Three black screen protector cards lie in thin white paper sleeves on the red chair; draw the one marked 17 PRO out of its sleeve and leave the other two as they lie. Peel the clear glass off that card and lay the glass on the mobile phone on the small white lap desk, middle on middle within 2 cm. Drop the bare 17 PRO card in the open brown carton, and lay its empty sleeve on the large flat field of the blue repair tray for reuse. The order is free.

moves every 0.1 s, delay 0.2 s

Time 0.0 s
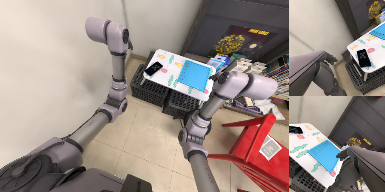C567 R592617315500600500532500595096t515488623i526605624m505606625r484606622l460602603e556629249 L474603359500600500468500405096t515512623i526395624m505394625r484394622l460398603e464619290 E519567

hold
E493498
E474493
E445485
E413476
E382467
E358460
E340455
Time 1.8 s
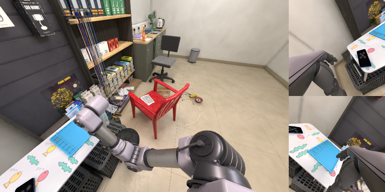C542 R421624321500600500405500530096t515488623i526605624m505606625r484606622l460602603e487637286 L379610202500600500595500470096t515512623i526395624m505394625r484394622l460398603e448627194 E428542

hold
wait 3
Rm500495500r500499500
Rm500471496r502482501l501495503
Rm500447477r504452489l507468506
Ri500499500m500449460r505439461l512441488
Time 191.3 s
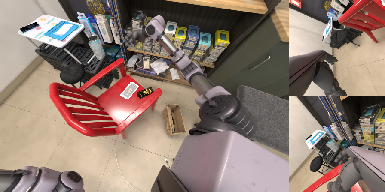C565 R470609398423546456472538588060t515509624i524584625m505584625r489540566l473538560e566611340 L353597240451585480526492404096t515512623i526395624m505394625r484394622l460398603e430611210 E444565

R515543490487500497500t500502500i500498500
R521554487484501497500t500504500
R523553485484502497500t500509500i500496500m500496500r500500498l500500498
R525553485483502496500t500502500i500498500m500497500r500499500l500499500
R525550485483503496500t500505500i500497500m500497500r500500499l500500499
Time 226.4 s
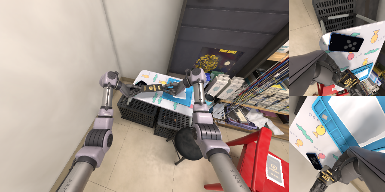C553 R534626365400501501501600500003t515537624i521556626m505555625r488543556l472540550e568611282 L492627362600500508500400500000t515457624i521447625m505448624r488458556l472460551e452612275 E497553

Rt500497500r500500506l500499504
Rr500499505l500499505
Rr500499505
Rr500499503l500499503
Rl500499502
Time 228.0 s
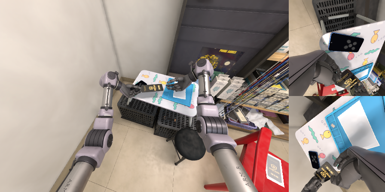C553 R541615365403516483513597521029t515525624i522569626m505569625r489540566l473537560e569599287 L492627362600500508500400500000t515457624i521447625m505448624r488458556l472460551e452612275 E497553

R499478501511488491500t500499500i500501500m500501500 L502500501
R497483503512488491500t500496500i500504500m500504500 L502500502500499500500
R494487504512488491500t500499500i500501500m500501500 L503501503
R492492504512488491500t500496500i500504500m500504500 L505501503500498500500
R491495504511489491500t500499500i500501500m500501500 L506501504
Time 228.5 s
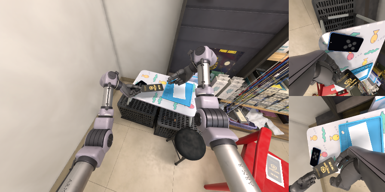C553 R540607366412536469521588544036t515521624i523572626m505572625r489540566l473537560e564589290 L493627363600500509500400500000t515457624i521447625m505448624r488458556l472460551e452612276 E497553

R490496505512489490500t500496501i500504500m500504500 L508501504500498500500t504478490i499513494r500499500l500499500
R490496505512488491500t500499501i500501500m500501500 L508501505500498500500
R490497505512488491500t500496500i500504500m500504500 L509501506500497500500
R489497505512488491500t500500499i500500499m500500499 L509501507500497500500
R489497505511489491500t500497500i500503500m500503500 L510502507500497500500
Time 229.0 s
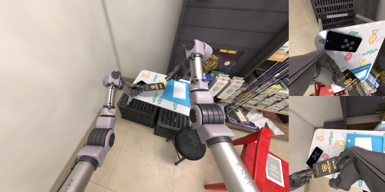C553 R536606368425555462522574563043t515518625i523576626m505576625r489540566l473537560e557584292 L497628365599500513500400500000t515457624i521447625m505448624r488457556l472460551e455610276 E497553

R490496505511489491500t500499500i500501500m500501500 L510502506500497500500
R490496504512488491500t500496500i500504500m500504500 L510502507500497500500
R489497504512488491500t500499500i500501500m500501500 L511501507500497500500
R489498504512488491500t500496500i500504500m500504500 L511501508500497500500
R489499504512488491500t500499500i500501500m500501500 L511501508500497500500
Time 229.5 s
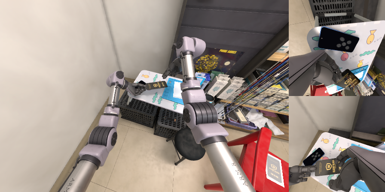C553 R531605370444573462517556581050t515514624i523580625m505580625r489540566l473537560e549583291 L502628369598500517500400500000t515457624i521447625m505448624r488457556l472459551e458608277 E497553

R491503504511489491500t500496500i500504500m500504500 L510502507500497501500
R490506505511489491500t500499500i500501500m500501500 L510502506500497501500
R490509505511488491500t501495500i500504500m500504500 L510502507500497500500
R490511505512488491500t501498500i500501500m500501500 L510501507500497500500
R491512506512488491500t500495500i500504500m500504500 L509502506500497500500
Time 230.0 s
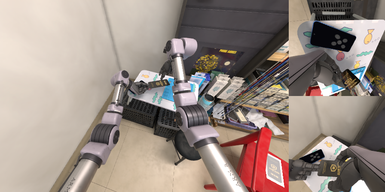C553 R527607373464588469506536593057t515511625i524583626m505583625r489540566l473537560e542586290 L507629373597500522500400500000t515457624i521447625m505448624r488457556l472459551e461603279 E497553

R491512505512488491500t500498500i500501500m500502500 L508501506
R491511505511488491500t500496500i500504500m500505500 L507502505500498500500
R490512505511489492500t500498500i500502500m500502500 L506500505500498500500
R490512505512489491500t500495500i500505500m500504500 L506501504500498500500
R490512505512488491500t500498500i500502500m500501500 L505500503
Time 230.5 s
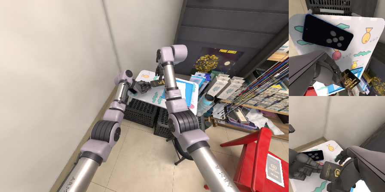C553 R523613376484597482490516598067t515506625i524588626m505588625r489540566l473537560e537594287 L511630376597500526500400500000t515457624i521447625m505448624r488457556l472459551e463599280 E497553

R491512505512488491500t500495500i500505500m500504500 L503501502500499500500
R492512504511489492500t500493500i501507500m500507500 L502500502
R495507503507493495500t500492500i501508500m500509500
R498503501
hold
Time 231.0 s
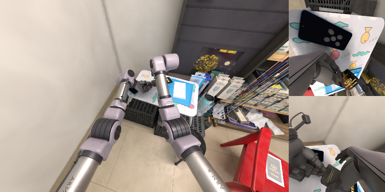C553 R520619379500600500473500596085t515497625i525597626m505596625r489540566l473537560e532601283 L513630377596500527500400500000t515457624i521447625m505448624r488457556l472459551e464596281 E497553

Rt500499500
hold
hold
B500500507
B500500522
L499500500 B500500541
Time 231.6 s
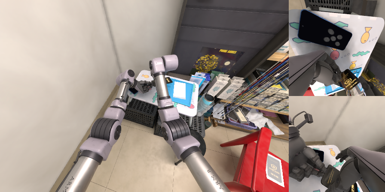C553 R520619379500600500472500596090t515494625i525599626m505599625r489540566l473537560e532601282 L513630377596500527500400500000t515457624i521447625m505448624r488457556l472459551e464596281 E497553

B500500555
B500500561
B500500560
B500500547
B500500529
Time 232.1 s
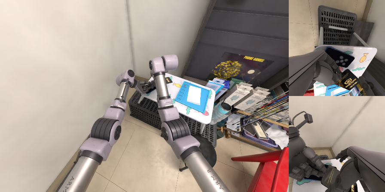C553 R519619379500600500472500596090t515494625i525599626m505599625r489540566l473537560e532601282 L512630377596500527500400500000t515457624i521447625m505448624r488457556l472459551e464596281 E497553

hold
hold
hold
hold
hold
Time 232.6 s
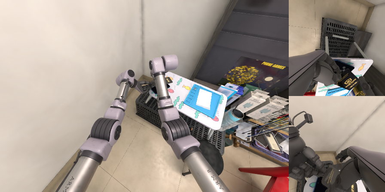C553 R520619379500600500472500596090t515494625i525599626m505599625r489540566l473537560e531601282 L513630377596500527500400500000t515457624i521447625m505448624r488457556l472459551e463596281 E497553

hold
hold
hold
R500506501498500498500t500501500m500499500
R499513502496500497500t500503500i500499500m500498500
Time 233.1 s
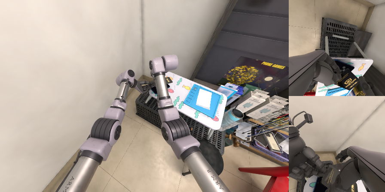C553 R520619379500600500472500596090t515494625i525599626m505599625r489540566l473537560e532601282 L513630377596500527500400500000t515457624i521447625m505448624r488457556l472459551e463596281 E497553

R498515502496500496500t500512502i500495501m500494500r500500498l500500498
R499513501497501497500t500501500i500498500m500498500r500500501l500501500
R500511500t500502500m500498500r500500501
R501510500499500499500t500505500i500498500m500497500r500500498l500500499
R501508500t500498499i500499499m500500501r500500501l500499500 Lt503479491i499514494
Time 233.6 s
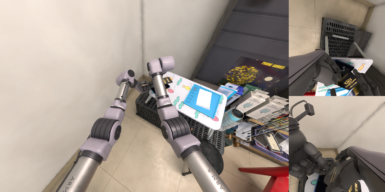C553 R519625380505600494473507596081t515500625i525596626m505595625r489540566l473538559e531599283 L513630377596500527500400500000t515457624i521447625m505448624r488457556l472459551e464596281 E497553

R501507500500500500500t500501500i500499500m500498500r500500501
R500505500t500496499m500502500l500500501
Ri500501500
hold
Rt500501500i500500499m500498500
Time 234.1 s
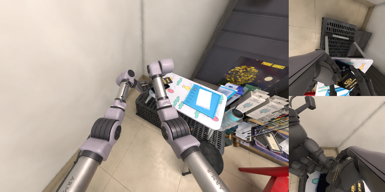C553 R520628379505600494473507596081t515499624i525595626m505595625r489540566l473538559e531600283 L513630377596500527500400500000t515458624i521447625m505448624r488457556l472459551e464596281 E497553

Rt500501500i500501500m500499500
Rt500508501i500497501m500496500r500500499l500500499
Rt500501500i500497500m500499500r500499500l500500501
Rt500504500i500497500m500498500r500500499l500500499
Rt501510500i500495500m500494499r500500498l500500498
Rt500500499i500499500m500498500r500501500l500500501
Rt500499500r500500501l500500501
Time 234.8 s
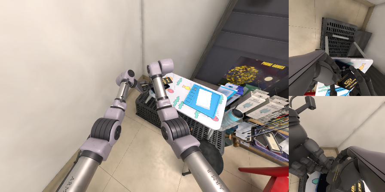C553 R520628379505600494473507596070t515506625i525591626m505590625r489540565l473538558e531600283 L513630377596500527500400500000t515458624i521447625m505448624r488457556l472459551e464596281 E497553

Rt500497500i500500499
Ri500499500
hold
hold
hold
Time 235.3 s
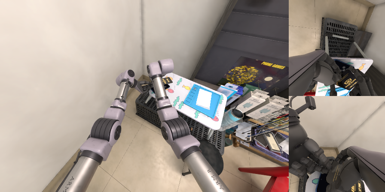C553 R519628379505600494473507596071t515503625i524589626m505590625r489540566l473538559e531600283 L513630377596500527500400500000t515458624i521447625m505448624r488457556l472459551e464596281 E497553

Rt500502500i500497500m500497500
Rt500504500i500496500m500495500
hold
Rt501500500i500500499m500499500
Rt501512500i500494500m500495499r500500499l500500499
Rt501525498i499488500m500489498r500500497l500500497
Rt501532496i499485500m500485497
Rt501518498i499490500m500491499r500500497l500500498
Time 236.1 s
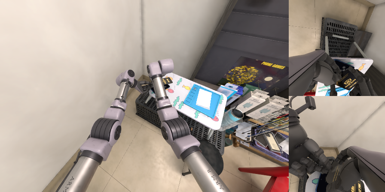C553 R519628380505600494473507596056t515513625i524585625m505583625r489540565l473538558e531600283 L513630377596500527500400500000t514458624i521448625m505448624r488457556l472459551e464596281 E497553

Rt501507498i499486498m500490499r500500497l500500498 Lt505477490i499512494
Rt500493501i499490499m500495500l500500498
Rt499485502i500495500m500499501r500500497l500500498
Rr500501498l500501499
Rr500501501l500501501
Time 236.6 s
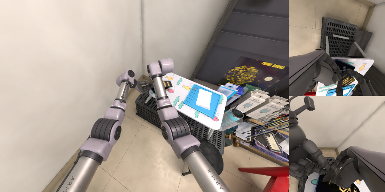C553 R520628380505600494473507596032t516529622i523577625m505575625r489540561l473538555e531600283 L513631377596500527500400500000t515458624i521448625m505448624r488457556l472459551e464596280 E497553

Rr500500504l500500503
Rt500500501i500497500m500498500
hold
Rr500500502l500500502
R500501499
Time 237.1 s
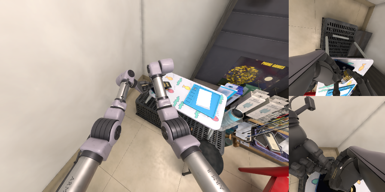C553 R520628380505600494473507596043t515518624i523577626m505574625r489540563l473538557e531600283 L513630377596500527500400500000t515458624i521447625m505448624r488457556l472459551e463596281 E497553

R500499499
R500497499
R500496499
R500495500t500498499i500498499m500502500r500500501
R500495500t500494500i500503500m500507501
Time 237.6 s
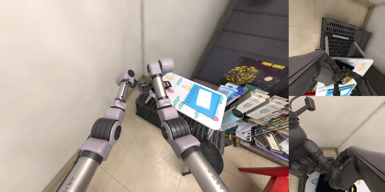C553 R520627379505600494473507596043t515518625i523578626m505574625r489540564l473538559e531600283 L513630377596500527500400500000t515458624i521448624m505448624r488457556l472459551e464596281 E497553

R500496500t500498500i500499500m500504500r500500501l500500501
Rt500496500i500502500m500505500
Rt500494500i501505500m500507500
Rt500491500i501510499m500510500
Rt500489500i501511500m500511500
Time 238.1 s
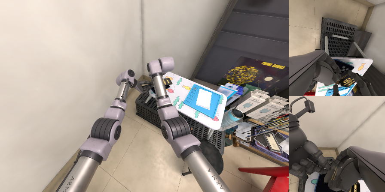C553 R520625379505600494473507596054t515512625i524582626m505581626r489540566l473538560e531599283 L513630377596500527500400500000t515458624i521448624m505448624r488457556l472459551e463596281 E497553

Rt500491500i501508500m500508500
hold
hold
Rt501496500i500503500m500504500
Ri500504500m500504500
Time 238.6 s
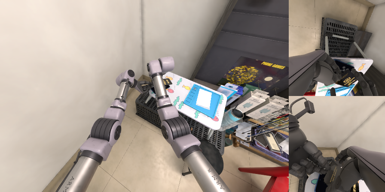C553 R520625379505600494473507596082t515498625i525595626m505595626r489540566l473538560e531599283 L513630377596500527500400500000t515458624i521448624m505448624r488457556l472459551e463596281 E497553

hold
Rt500499500
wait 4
R502504499501501506500i500501500
R503509499501501511500t500505501i500498501m500498500r500500499l500500499
R503511499501501509500t500501500i500499500m500499500r500500501l500499500
R502509499t500502500i500497500m500498500
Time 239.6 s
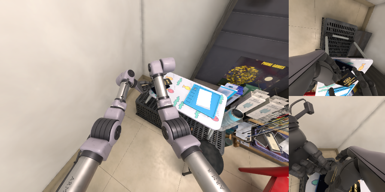C553 R520627379498600495473504596085t515497625i525598626m505596626r489540565l473538559e533602282 L513630377596500527500400500000t515458624i521448624m505448624r488457556l472459551e464596281 E497553

R500505500t500501499i500498499
Rt500499500i500502500
Rt500505500i500499500m500497499r500500498l500501499
Rt500502500i500497500r500499500l500501500
Rt500503500m500497500
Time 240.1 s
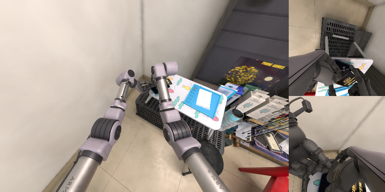C553 R520630379494600495474503596080t515500625i525596626m505594625r489540566l473537559e534605282 L513630377596500527500400500000t515458624i521448624m505448624r488457556l472459551e464596281 E497553

Ri500497500r500500501
Rt500503500i501500500m500497500r500501499
Rt500499500m500499500r500501500
Rt499500500i500500499
Rt500505500i500497500m500498500r500500499l500500498 Lt503477490i499512495m500509496
Rt500500499i500499500m500501500r500499500l500499500
hold
